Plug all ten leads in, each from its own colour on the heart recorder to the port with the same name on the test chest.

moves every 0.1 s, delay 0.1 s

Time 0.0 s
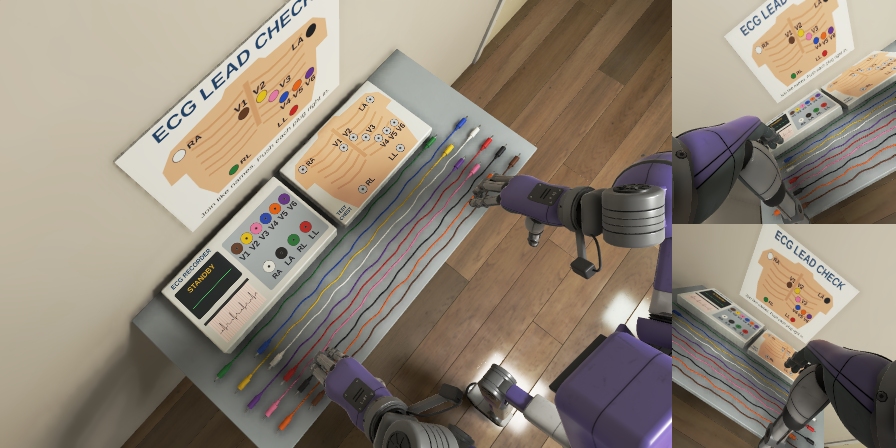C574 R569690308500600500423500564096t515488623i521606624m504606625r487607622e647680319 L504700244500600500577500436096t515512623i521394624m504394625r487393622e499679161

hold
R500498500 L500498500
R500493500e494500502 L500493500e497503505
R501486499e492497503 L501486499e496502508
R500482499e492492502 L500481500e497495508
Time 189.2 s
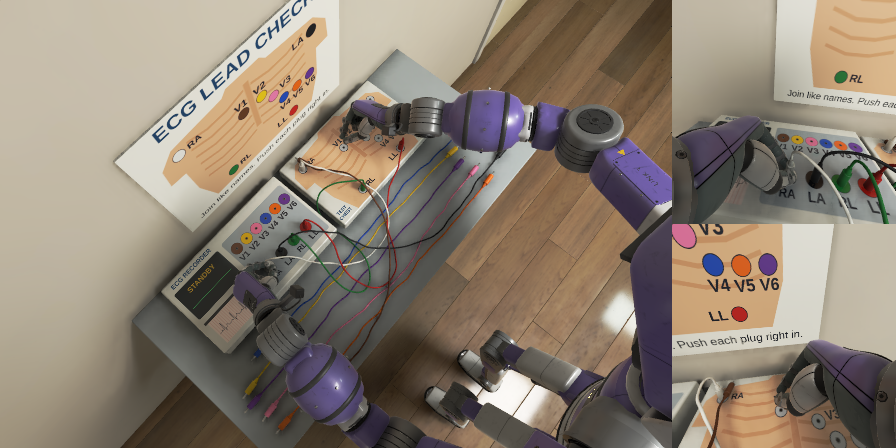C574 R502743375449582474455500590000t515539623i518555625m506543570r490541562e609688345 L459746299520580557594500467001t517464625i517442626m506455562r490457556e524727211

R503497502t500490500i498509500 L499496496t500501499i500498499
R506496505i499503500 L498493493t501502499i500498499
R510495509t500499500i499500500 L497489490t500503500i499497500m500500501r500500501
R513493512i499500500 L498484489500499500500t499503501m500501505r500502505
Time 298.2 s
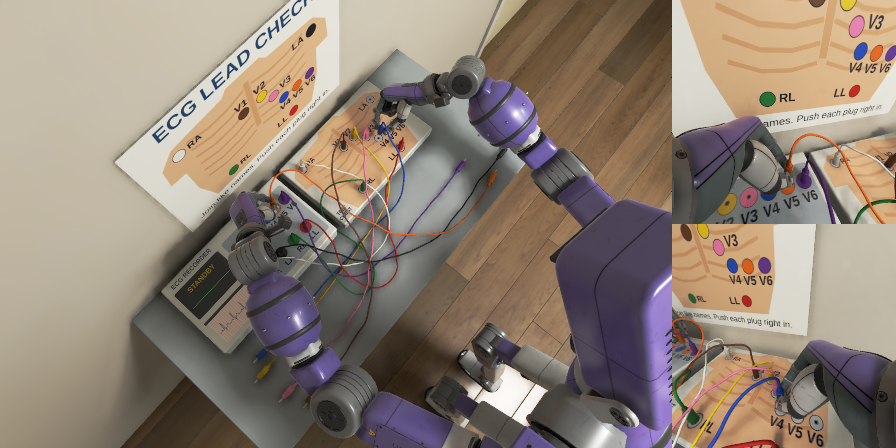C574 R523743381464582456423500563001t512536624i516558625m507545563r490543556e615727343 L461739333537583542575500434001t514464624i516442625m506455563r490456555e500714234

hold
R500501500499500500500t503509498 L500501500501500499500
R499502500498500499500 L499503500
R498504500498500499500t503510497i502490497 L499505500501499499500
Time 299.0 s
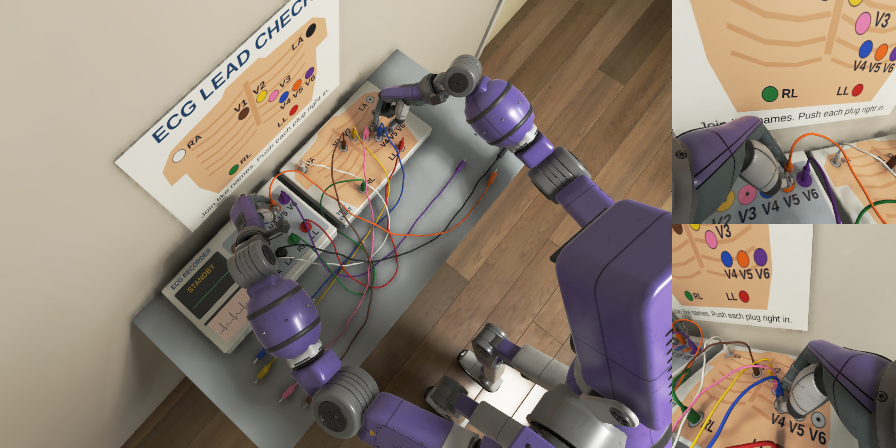C574 R523745381466581452423505563000t513536624i517558626m507545563r490543556e613726343 L460741334539581545575500434001t514464624i516442625m506455563r490456555e500716234

hold
hold
hold
hold
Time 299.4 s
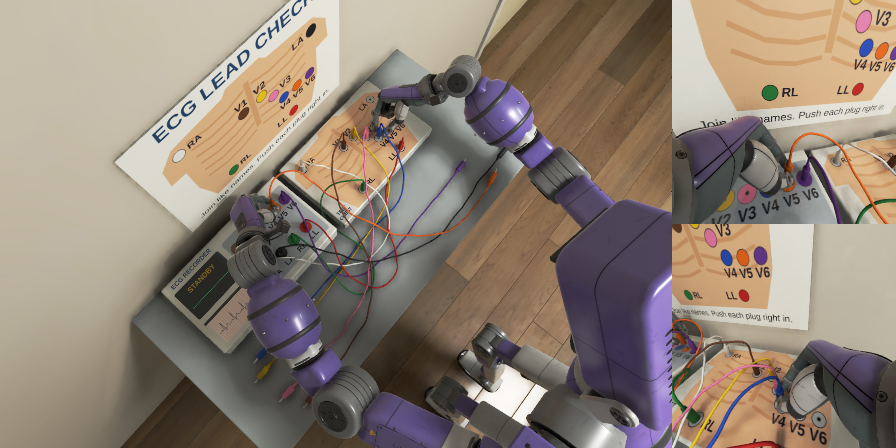C574 R523745381466581452423505563000t513536624i517558626m507545563r490543556e613726343 L460742334539581545575500434001t514464624i516442625m506455563r490456555e501716234

R501501500501500500500 L500501500
R501503500 L500503500
R501504500501500501500 L501505500
R501505500 L501506500
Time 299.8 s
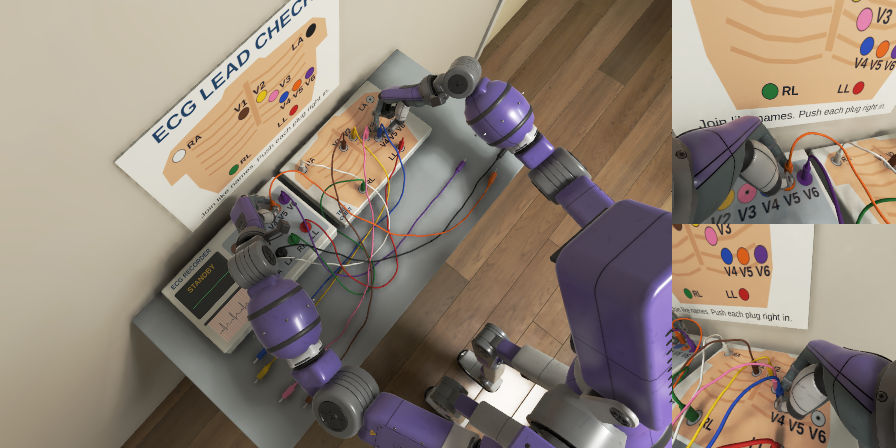C574 R523746381466581453423504563000t513536624i517558626m507545563r490543556e613726343 L460743333539581545575500434001t514464624i516442625m506455563r490456555e501716234

R501506500 L500506500
R500506500 L500506500500501499500
R500506500t502511497i501489496 L500506500t501490497i501510496
Rt502513496i501487495 L500505500500500500500t501488496i502512495
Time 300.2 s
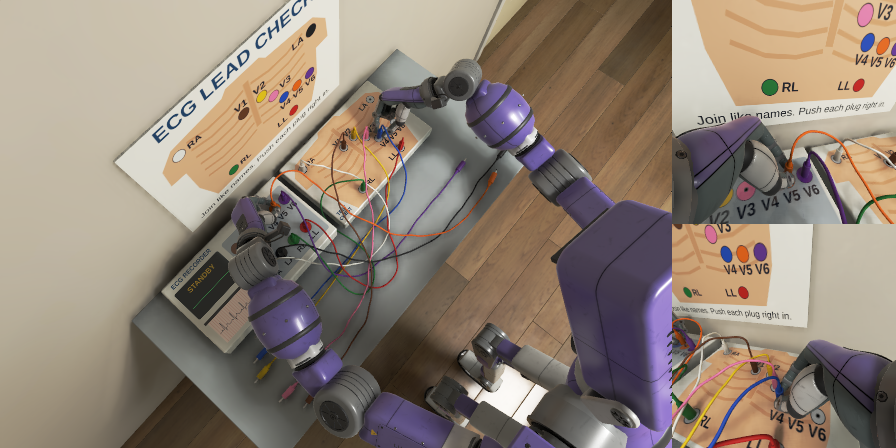C574 R523747381465581453423503563000t514536624i517558626m507545563r490543556e614727342 L461744333540580545575500434001t515464624i516442625m506455563r490456555e501717234

Rt502515495i502485494 Lt501486495i502514495
Rt503518494i503484494 Lt501484494i503515494
Rt503520493i503482493 Lt501482493i503517493
Rt503522492i503481492 Lt501482493i503518492
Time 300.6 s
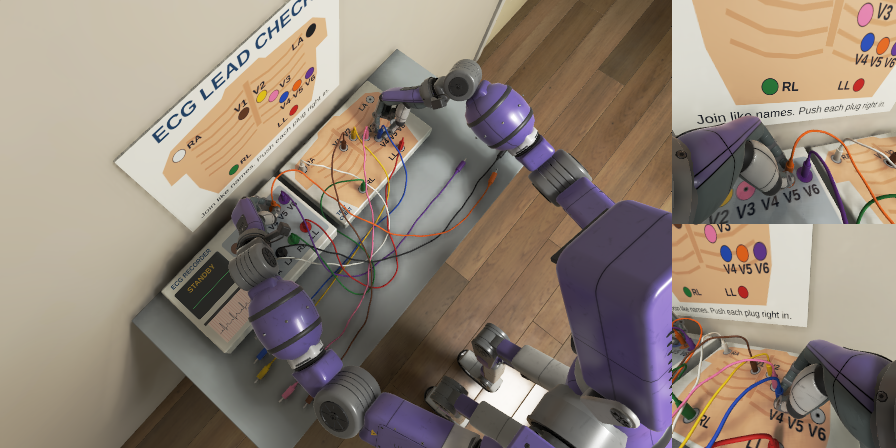C574 R523748382465581453423503563000t514536624i517557625m507545563r490543556e614727342 L461744333539580545575501434000t515464624i516443625m506455563r490456555e501717234

Rt503525490i504477490 Lt502479491i504522490
Rt504529487i505473486 L500504500t502475489i505525488
R500503499 Lt502474488i505526487
Rt505529487i505472486 L500505500
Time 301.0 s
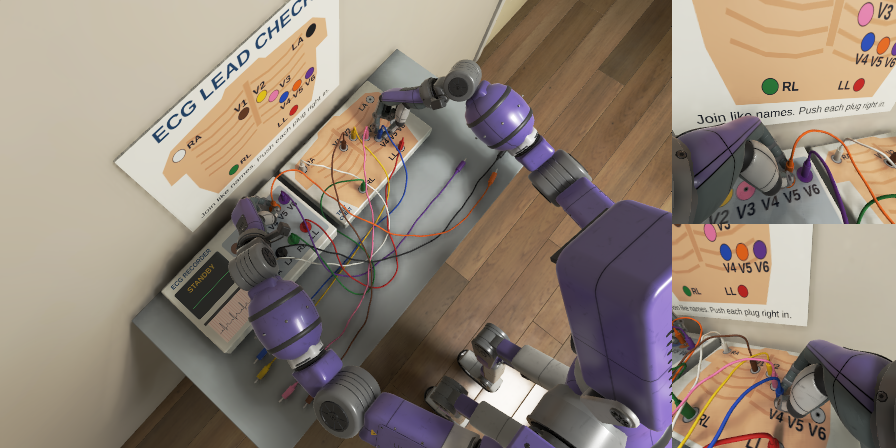C574 R523748381465581453423503563000t513537624i517557625m507545563r490543556e614728342 L461744333539580545575501434000t515463623i516443624m506455563r490456555e501717234

R500503500
R500504500 L500506500
R500505500
R500507500 L500507500
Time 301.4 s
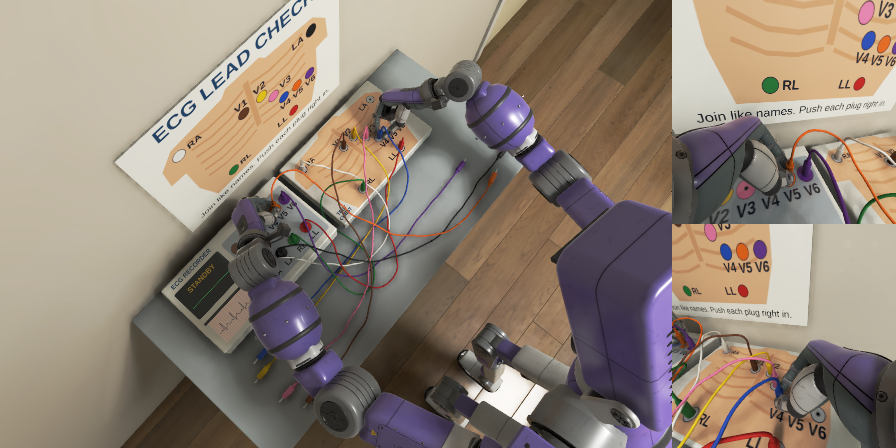C574 R523748381465581453423503563000t513537624i517557625m507545563r490543556e614728342 L461745333539580545575500434000t514463623i517443625m506455563r490456555e501718234

R500510500 L500509499
R500512499 L500512499
R501514499 L500513500
R501515499 L501514500
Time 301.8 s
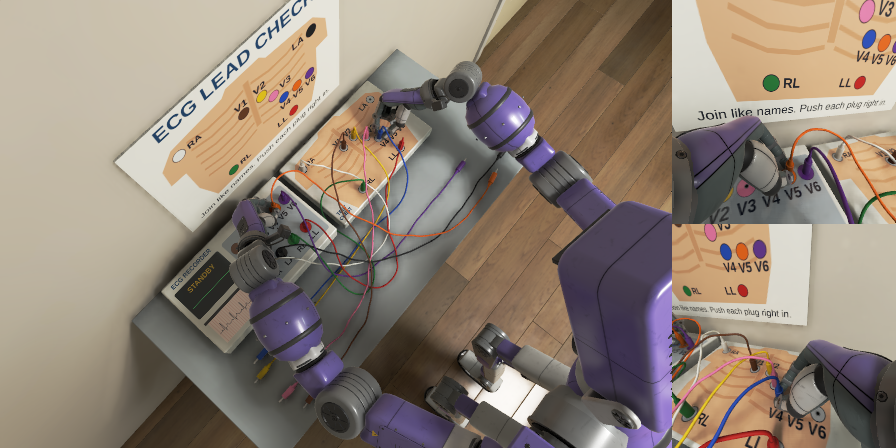C574 R524749381464581454423502563000t514537624i517557625m507545563r490543556e614728342 L460746333539580546575501434000t515462623i517443625m506455563r490456555e501718234

R501516499 L501515500
hold
R500515499
hold
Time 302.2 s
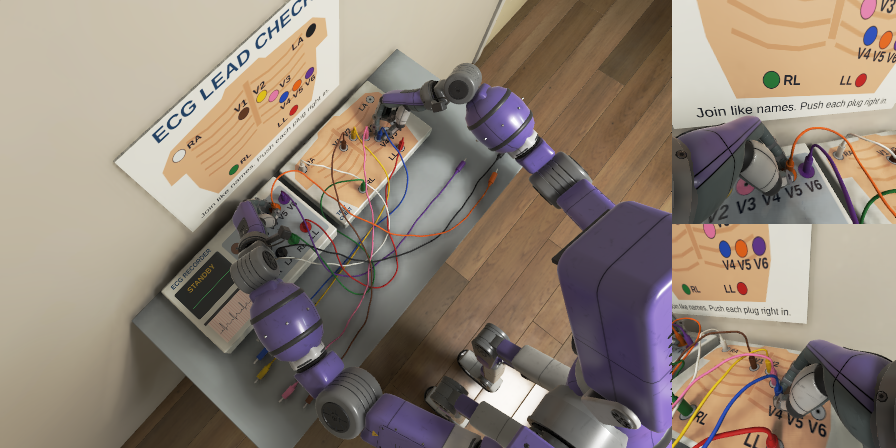C574 R524750382464581454423502563000t515537624i517557625m507545563r490543556e614729342 L460747333539580546575501434000t515462623i517443625m506455563r490456555e502719234

hold
R500504499t501515494i501485494 L500504500t501487496i502514495e498497498
R500498500t500499500i500499500 L500499500t500501500i500501500
R501498501i500501500 L500498500i500499500
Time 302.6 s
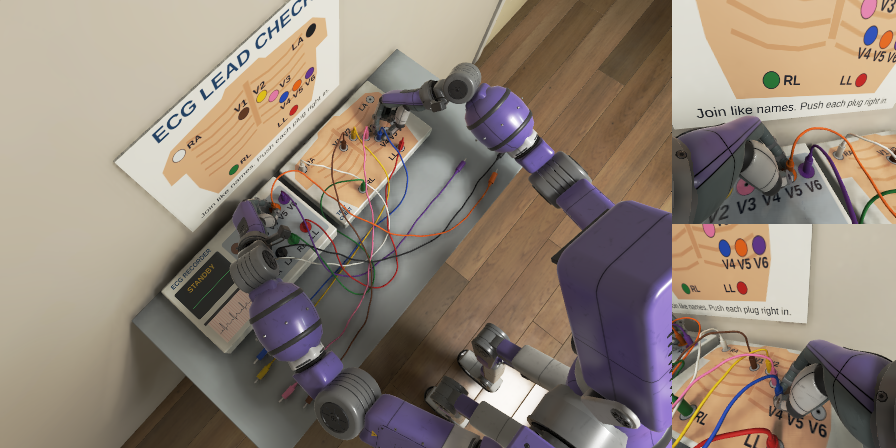C574 R523750381465581453423503563000t514537624i516558625m507545563r490543556e614729342 L460747333539580545575501434000t515463623i517442625m506455563r490456555e501718233

R502498501t501499500i501501500 L500498499t500501500i499499500
R503496504t501499500i501501500 L497496496i500499499
R505493506t500497500i500502500 L494493494
R507489509t500497500m500500501 L492490491
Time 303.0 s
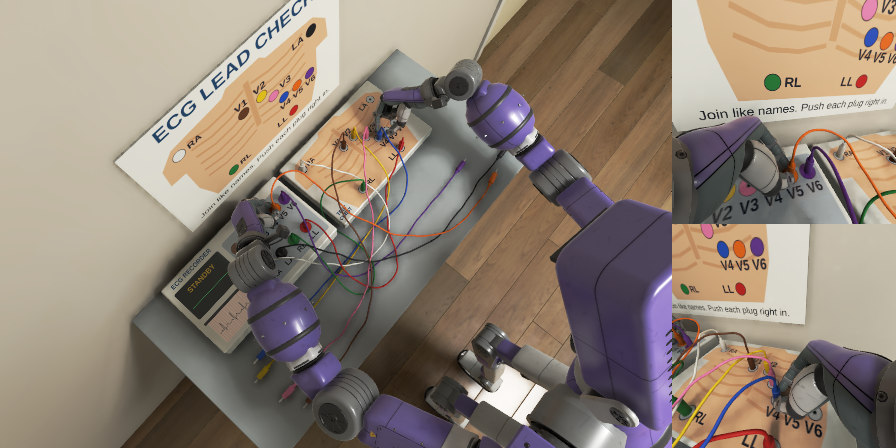C574 R525749383466581453423504563003t515535624i517560626m507545563r490543556e614728342 L460745332539580545575500434001t515464624i517440625m506455563r490456555e501717233

R508487511m500499505r500498505 L491488489t500502500i499500500m500501505r500502504
R506490509i499500500m500500506r500497506 L493490491t500503501i499499501m500501504r500501505
R504493507m500500506r500498507 L495493494m500501508r500501505
R502497503r500500505 L497497498i499499501r500501506
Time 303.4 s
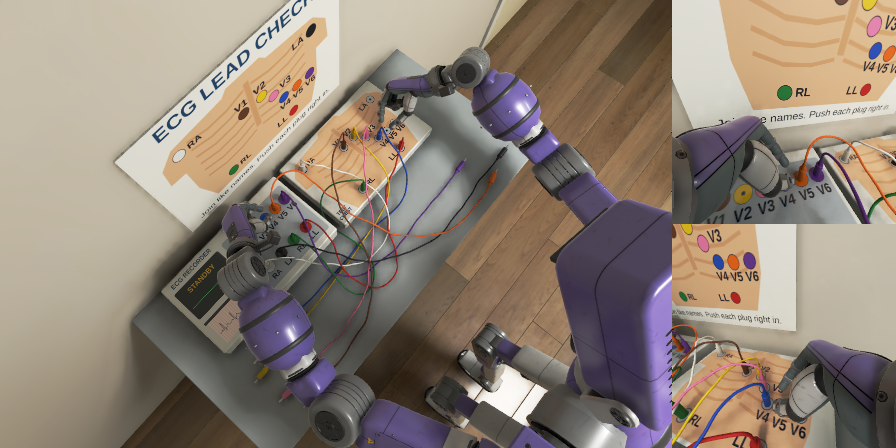C574 R527744387466581453423503563006t515532624i516562626m507544568r490540561e614724344 L456741328539580545575500434004t515467624i516439625m506457567r490458559e499716231

Rr500500504 L499499500t500501500m500499504
Rm499500502 Lm500500502r500501504
Rm499500502 Lm500500502r500501502
R500500500m500500502 L500499500m500500502
R500494500m500500502e500495500 L500493500m500500502e503498503
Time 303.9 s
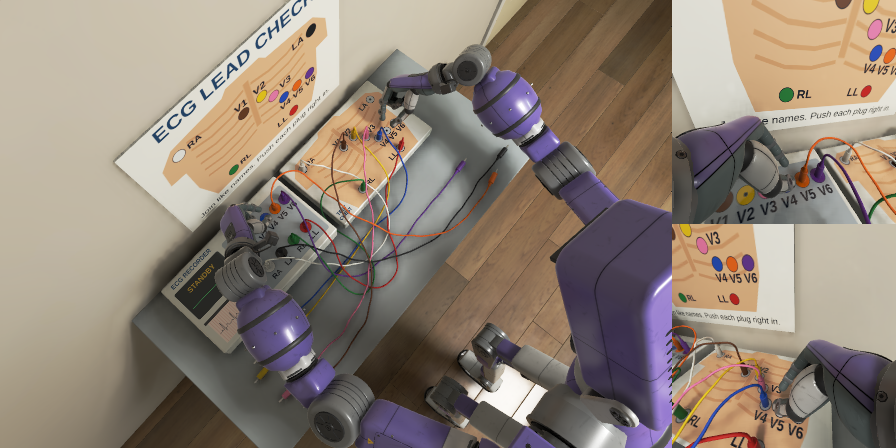C574 R528743387466581453423504563005t515532624i516561626m506544572r490540566e614724345 L456740328539580545575500434005t515468624i515438626m507457572r490459565e499715230

R500484500e497487498 L500484500e507492507
R500476501e495481496 L500477500500500501500e509486509
R500474500501500500500m500499501e495478496 L500474500e509482510
R500478500e495478496 L500478500e509481509
